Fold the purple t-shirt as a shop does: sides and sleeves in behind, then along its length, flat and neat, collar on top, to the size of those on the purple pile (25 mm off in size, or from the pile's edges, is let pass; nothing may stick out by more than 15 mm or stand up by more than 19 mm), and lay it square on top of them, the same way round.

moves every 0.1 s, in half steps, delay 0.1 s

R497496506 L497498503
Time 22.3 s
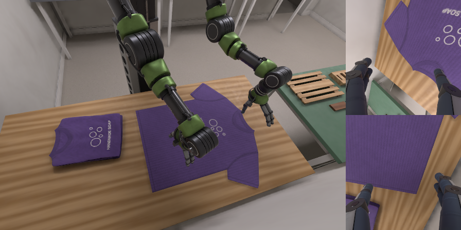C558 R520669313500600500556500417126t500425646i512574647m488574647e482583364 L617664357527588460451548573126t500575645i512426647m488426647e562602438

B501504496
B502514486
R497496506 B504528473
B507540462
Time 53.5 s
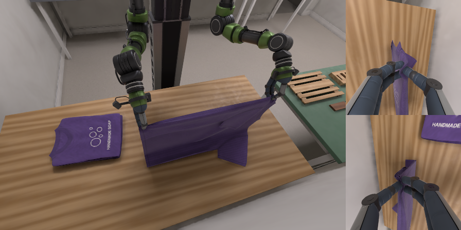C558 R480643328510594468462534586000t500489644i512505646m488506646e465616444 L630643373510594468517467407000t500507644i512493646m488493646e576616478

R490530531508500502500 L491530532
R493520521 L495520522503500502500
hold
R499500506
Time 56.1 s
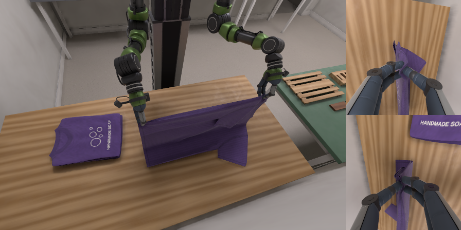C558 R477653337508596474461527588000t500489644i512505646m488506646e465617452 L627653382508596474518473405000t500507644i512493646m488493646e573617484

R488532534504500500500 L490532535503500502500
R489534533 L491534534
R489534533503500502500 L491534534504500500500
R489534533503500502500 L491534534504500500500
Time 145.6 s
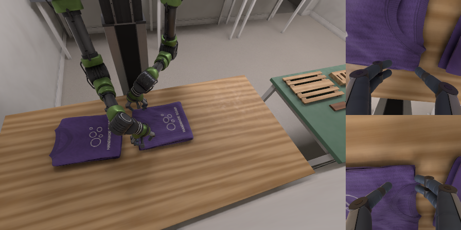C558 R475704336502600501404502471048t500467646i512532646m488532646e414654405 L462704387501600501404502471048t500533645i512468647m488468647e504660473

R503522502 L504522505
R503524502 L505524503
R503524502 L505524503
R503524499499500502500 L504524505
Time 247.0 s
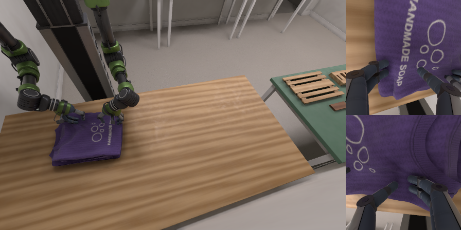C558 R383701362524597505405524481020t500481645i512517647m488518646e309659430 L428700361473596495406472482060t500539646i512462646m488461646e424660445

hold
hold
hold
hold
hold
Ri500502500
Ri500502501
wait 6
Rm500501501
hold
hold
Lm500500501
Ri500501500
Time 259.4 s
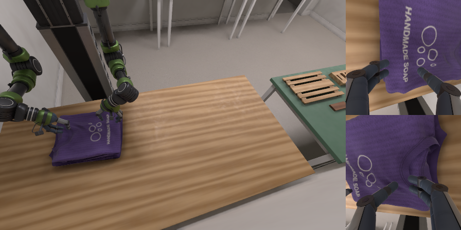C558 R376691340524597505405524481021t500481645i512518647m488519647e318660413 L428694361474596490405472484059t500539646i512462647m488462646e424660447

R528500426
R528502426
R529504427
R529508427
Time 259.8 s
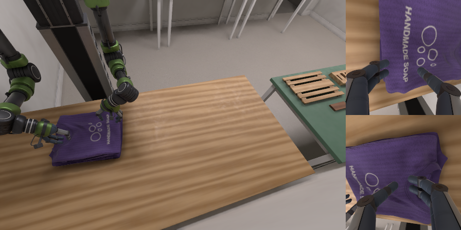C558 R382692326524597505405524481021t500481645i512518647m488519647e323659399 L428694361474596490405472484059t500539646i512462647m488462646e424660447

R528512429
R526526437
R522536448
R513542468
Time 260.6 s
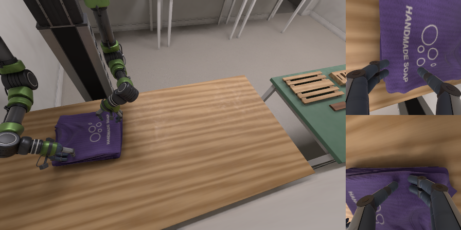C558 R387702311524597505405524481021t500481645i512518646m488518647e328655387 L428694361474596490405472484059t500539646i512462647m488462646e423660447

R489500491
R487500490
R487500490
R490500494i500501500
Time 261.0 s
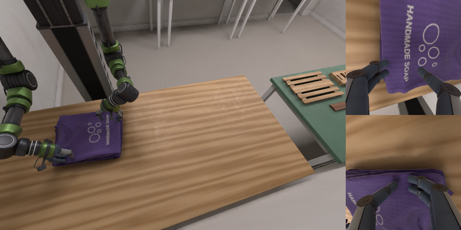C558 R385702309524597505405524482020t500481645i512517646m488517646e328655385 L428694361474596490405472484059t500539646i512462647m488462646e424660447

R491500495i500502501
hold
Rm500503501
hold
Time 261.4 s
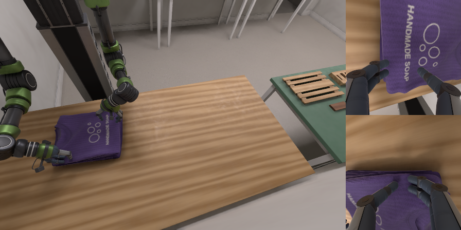C558 R384702308524597505405524481020t500481645i512518647m488517646e327654385 L428694361474596490405472484059t500539646i512462647m488462646e424660447

hold
Rm500504501
hold
hold
Rm500504501
Rm500505501
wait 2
Ri500501500m500504502
Rm500504502
hold
R499494502 L498498503
R499482502m500505501 L495496509
R496468507 L492492518
R492456523 L488488534
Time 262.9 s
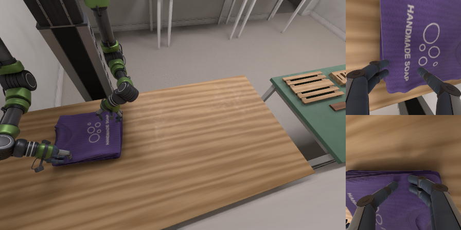C558 R384701308524597505405524482021t500481645i512518647m488519647e327654385 L427694362474596490405472484059t500539646i512462647m488462646e423660447

R486454541i500499500m500499500 L485484547
R478462559m500497499 L483488550
R474474570 L485492547
R471484576 L487496539
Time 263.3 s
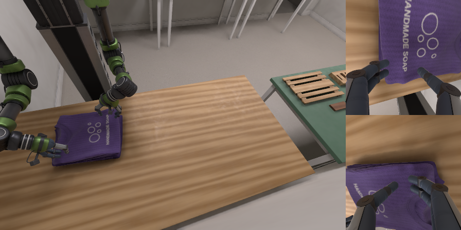C558 R382693314524597504405524481022t500481645i512518647m488521647e326656390 L425692369474596490405472484059t500539646i512462647m488462646e420660454

R470488575 L489498535
R470492575m500499500 L488500537
R471494576 L487500539
R470496577 L485502542
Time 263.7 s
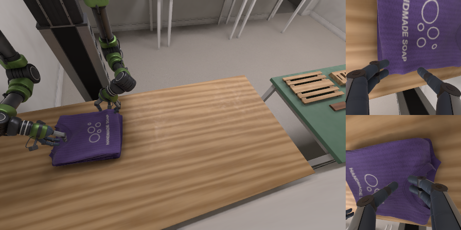C558 R376691329524597504405524481021t500481645i512518647m488519647e320660406 L423691376474596490405472484059t500539646i512462647m488462646e416659462

R470498577501500503500 L487502543
R470502577500500504500 L486502541
R470504577500500504500 L487504536
R469506576500500504500 L487504532
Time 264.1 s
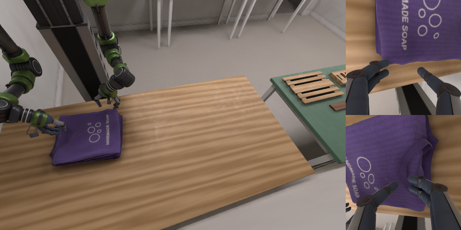C558 R371691342523597504404523482021t500481645i512518647m488518647e317660416 L421692383474596490405472484059t500539646i512462647m488462646e413658467

R470508575500500504500 L488508530
R470512575499500506500 L485516526
R473520569499500506500 L486528522503500499500
R478538556 L488540514504500500500
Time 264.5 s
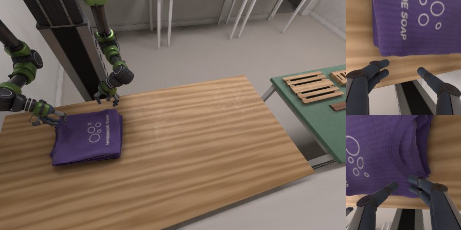C558 R365693357519598503404519482021t500481645i512518647m488518647e311659434 L418694389474596490405472484059t500539646i512462647m488462646e410656473

R486552538501500503500 L494546506504500500500
R493554521 L497538501
R497542510 L501526498502500501500
R498524503 L502512497
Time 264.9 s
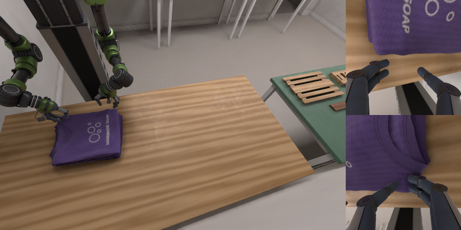C558 R363701364517598503403518482020t500481645i512518647m488518647e309657440 L417701390474596493405473483059t500539646i512462647m488462646e410656474

R499510502i500501500 L501504494
L501500489
L502498485
L503498483
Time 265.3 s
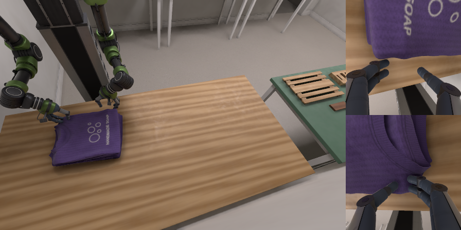C558 R363703364517598503403518482020t500481645i512517646m488517646e309657440 L417702389473596493405472483059t500539646i512462647m488462646e411657473

Ri500502501 L503500486
L502500488
Ri500503501m500501501 L503500490
Rt500501501 L501498494
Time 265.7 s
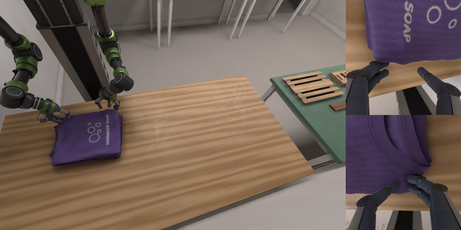C558 R363703364517598503403518482020t500481645i512517646m488517646e309657440 L417702386473596493405472483059t500539646i512462647m488462646e412657471

hold
Rm500502501
hold
Ri500503502 L499500502
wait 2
Rt500499499i500503501
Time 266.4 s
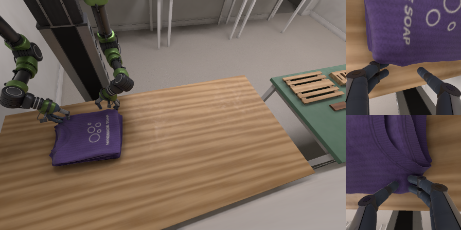C558 R363703364517598503403518482020t500481646i512518647m488518647e309657440 L418702385473596493405472483059t500539646i512462647m488462646e413658470

hold
hold
L500500500
Rm500502501
Ri500504501
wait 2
R499492502m500503501
R500478500
R504460497499500502500m500502500
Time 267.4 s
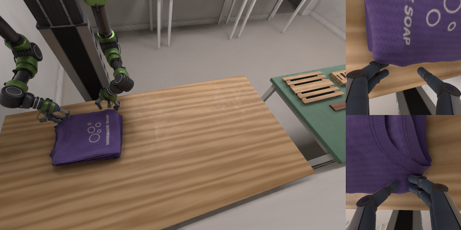C558 R363702364517598503403518482021t500481645i512519647m488519647e309657440 L418702385473596493405472483059t500539646i512462647m488462646e413658470

R513448493i500501500 L499500502
R531454490499500502500i500498499m500499499
R548468483501500503500i500497499
R559480480501500503500
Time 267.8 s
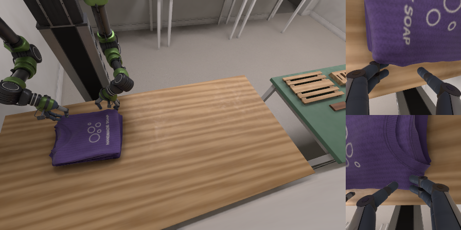C558 R366694362516599503403516482022t500481645i512520647m488519647e309658437 L418702385473596493405472483059t500539646i512462647m488462646e413658470

R563486478m500499500
R566490477498500503500
R566494477498500503500
R564498476499500506500 L500500500
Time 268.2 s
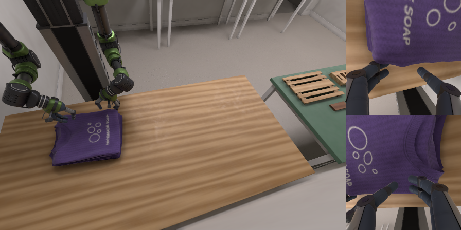C558 R378692358513599503403514481021t500481645i512519647m488519647e311660427 L418702385473596493405472483059t500539646i512462647m488462646e413658470

R562500475498500508500 L501500498
R563504473497500510500 L500498496
R560506474496500511500 L501498494
R549508477497500510500 L501498494
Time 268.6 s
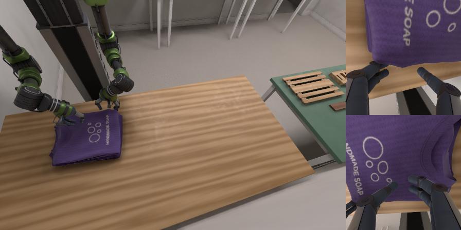C558 R389692353508600502402508481021t500481645i512518647m488518647e317660417 L418702384473596493405472483059t500539646i512462647m488462646e413658470

R537506484499500506500
R521504491
hold
R500500500500500500500 Li500499500
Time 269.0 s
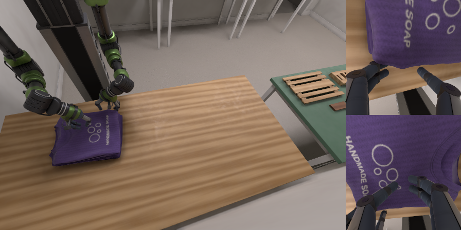C558 R396694350504600501402504481021t500481645i512518647m488518647e322660410 L418702383473596493405472483059t500539646i512462647m488462646e414658469

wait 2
R499498502
hold
L497500505
L496498511
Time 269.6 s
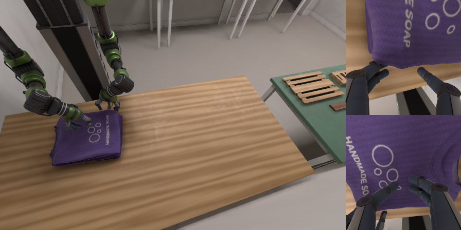C558 R396694350503600501402504481021t500481645i512518647m488518647e323660410 L418702383473596493405472483060t500539646i512462647m488462646e413658469

L494496522
L494492531
L494482531498500499500
L495470520
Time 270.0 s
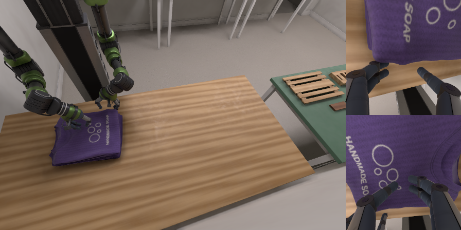C558 R395694350503600501402504481021t500481645i512518647m488518647e322660410 L417702387473596493405472483060t500539646i512462647m488462646e412657471

L497460510497500498500
L501458498497500496500
L504462493498500495500
L506470490498500495500
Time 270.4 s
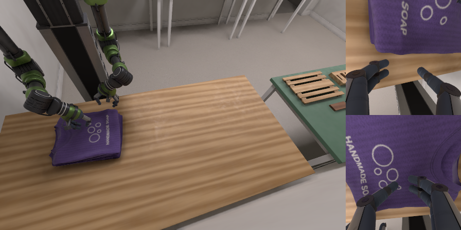C558 R395694350504600501402504481021t500481645i512518647m488518647e323660410 L417696389475596491405473483060t500539646i512462647m488462646e411656474

L505480491
L502492497499500497500
hold
hold
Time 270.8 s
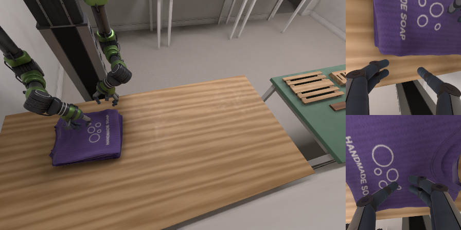C558 R395694350503600501402504481021t500481645i512518647m488518647e323660410 L418692387477597491404476483060t500539646i512462647m488462646e412657472

L499498502
hold
R499500502 L501498498t500491500i500508500m500508501
R499502502 L506500494499500497500t500488500i500512500m500512501
R499506502 L512500486502500492500t500488500i500512500m500512500
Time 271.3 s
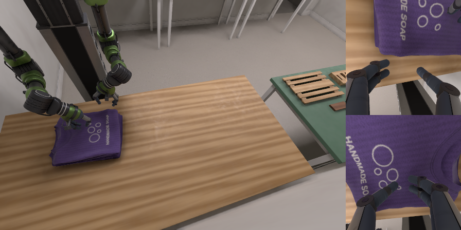C558 R395694350504600501402504481021t500481645i512518647m488518647e323660410 L418692387478597491404476483053t500535646i512465647m488465647e412657472

R499508502499500502500 L518498476502498488500t500496499i500503499m500503499
R499512502 L519498470503498483500t500486496i500511497m500511497
R499514502499500502500 L520500468504498481500t500497500i500502500m500502500
R499516502499500502500 L518504469506500478500t500488497i500510498m500509498
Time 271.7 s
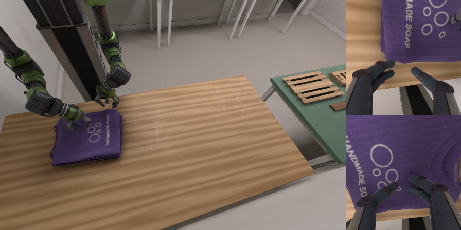C558 R395696350503600501402503481021t500481645i512518647m488518647e322660410 L422692381487599492403486482026t500520644i512477645m488477645e415659467

R499516502499500502500 L514512471507500474500t500504501i500500501m500500501
R499516502499500502500 L508522477509500475500t500504501
R499516502499500502500 L502530485510498483500
R499516502499500502500 L498536495509498489500
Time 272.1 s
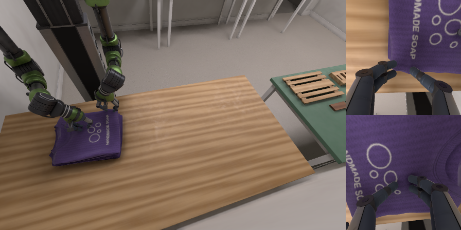C558 R395699350501600500402501481021t500481645i512518647m488518647e322660410 L425695377500600497402500482027t500523645i512478646m488478646e418659463

R499516502499500502500 L498540499
R499512502 L499536502
R499510502 L499530502
R499506502 L499520502
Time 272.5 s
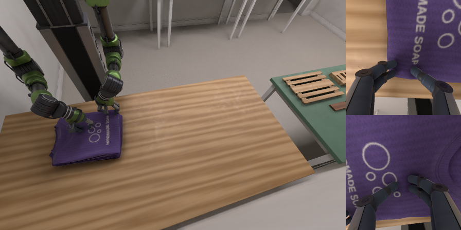C558 R395702350500600500402500481021t500481645i512518647m488518647e322660411 L425702376504600501402504481029t500524645i512477646m488478646e419659462

R499504502
hold
Rt500500501 Lt500501501m500499501
hold
Li500500501
hold
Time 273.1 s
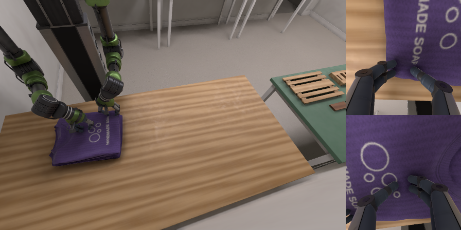C558 R395702350500600500402500481020t500481646i512518646m488518647e322660411 L425703376503600500402503481029t500523645i512477647m488477647e419659462

hold
Lt500502501
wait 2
R499488502 L499498502
R500476500 L499492502
R496462495501500498500t500500499 L499478502i500500499m500500499
R492456486500500496500 L499468502t500502500
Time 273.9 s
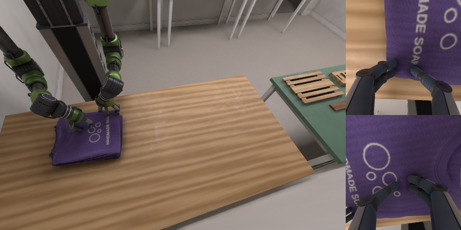C558 R395699349501600500402501481020t500481646i512518647m488518647e322660410 L425702376503600500402503481030t500524646i512477647m488477647e419660462

R483460472501500494500 L499468502t500501500
R475470459501500494500 L498474499t500499499
R471482449502500492500 L499480493499500502500
R470488444501500494500 L502484485m500500501
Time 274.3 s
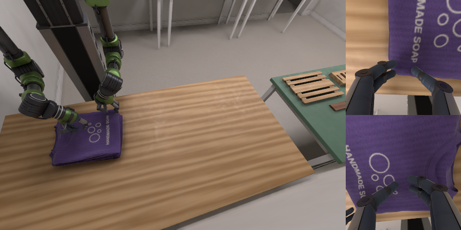C558 R392693344504600501402504481020t500481645i512518647m488518647e323660408 L425697376503600500402503481031t500525646i512477646m488477646e419660461

R470492444501500494500 L502486480497500501500
R470494444501500494500 L503490479
R469496446501500494500 L504494477
R469496446499500493500 L502496476
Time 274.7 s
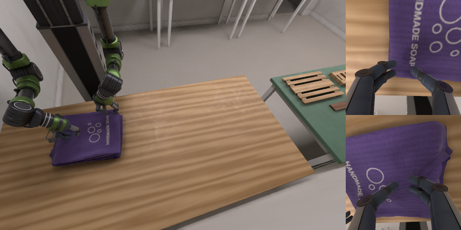C558 R386692332509600502402510481020t500481645i512518647m488518647e325659402 L425695372503600499402503481030t500524645i512477646m488477647e421660457

R469500446499500493500 L502502476
R470502444500500491500 L503504474
R471504445502500492500 L504508477503500499500
R471506445502500492500 L502510480
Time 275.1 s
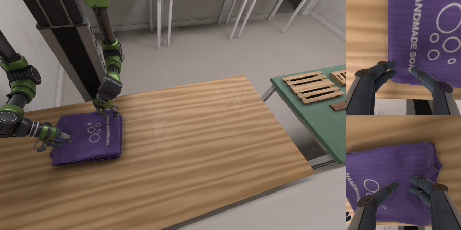C558 R382692323514599503403514481020t500481645i512518647m488518647e325658397 L426695367503600499402503481030t500524645i512477646m488477647e422660453

R470510447502500492500 L500516488
R470516451500500491500 L500522496
R472530464499500493500 L500526500
R479544481 L499530502
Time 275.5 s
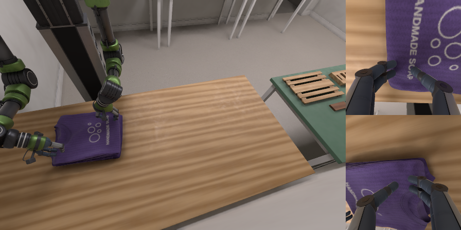C558 R377695313519598504404520481020t500481645i512518647m488518647e325656390 L426699365503600501402503481030t500524645i512477646m488477647e422660450

R486546492 L501526503
R494536499 L501518503
R497522501 L501510503
Li500500501
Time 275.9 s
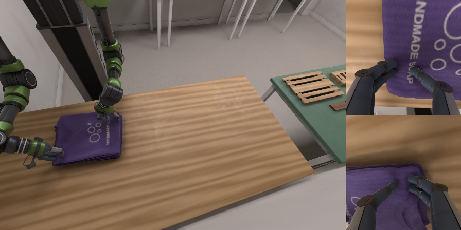C558 R374702311520598504404521481020t500481645i512518647m488518647e324656389 L426703365503600500402503481029t500524645i512477646m488477647e422660451

Rt500500501
Lt500501501i500499501
Lm500500499
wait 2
L499502502
R499494502 L499494502
R500486500 L499482502
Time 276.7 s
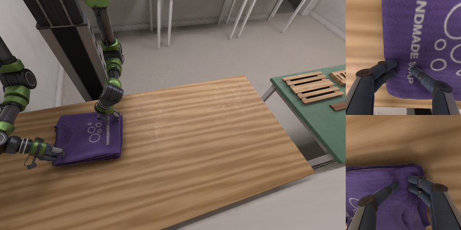C558 R374703311520598504404521481020t500481646i512518646m488518647e324656389 L426703365503600500402503481030t500524646i512478647m488477646e422660451

R500478500 L501468503
R501472503 L501456503498500499500i500499500m500500501
R501470503 L500448500493500501500
R501468503 L501446498489502503500
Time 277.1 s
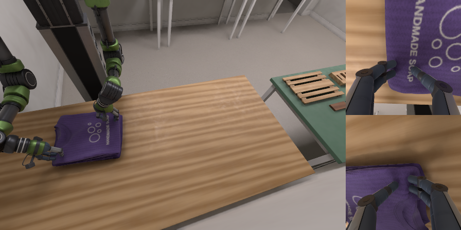C558 R374700311520598504404521481020t500481646i512518647m488518647e324656389 L426698365503600500402503481031t500525646i512477647m488477646e422660451

R499466502 L504450493485502506500
R496464503 L507456488486502508500i500501500
R497474501 L504470489490500506500
hold
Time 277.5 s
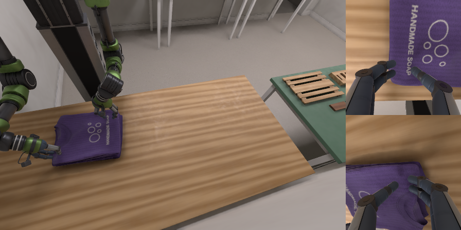C558 R374693311520598504404521481020t500481646i512518647m488518647e324656389 L427688363499600491402498482031t500525646i512477647m488477647e422660450

hold
hold
hold
R498488503t500492500i500508500m500508500 L505488487495500504500t500507500i500492500m500493500
R497478505t500484500i500517500m500516500 L512480475492502507500t500515500i500484500m500484500
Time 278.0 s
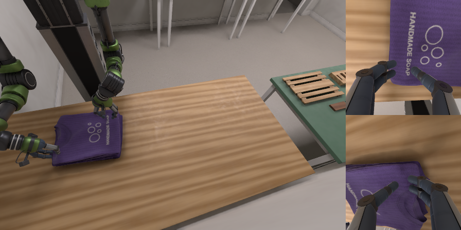C558 R374692311520598504404521481020t500481646i512518647m488518647e324656388 L427687362499599490402497482031t500525646i512477647m488477647e422660449

R497472505498500499500t500476500i500524500m500523500 L516474463490502510500t500523500i500476500m500477500
R496472507496500500500t500473499i500527500m500527500 L518476460491502509500t500526499i500473499m500473499
R494474510493500501500t500473499i500528500m500528500 L517476457491502509500t500527499i500472499m500472499
R495474513493500501500t500474500i500526500m500526500 L515478458491502509500t500527500i500475500m500474500
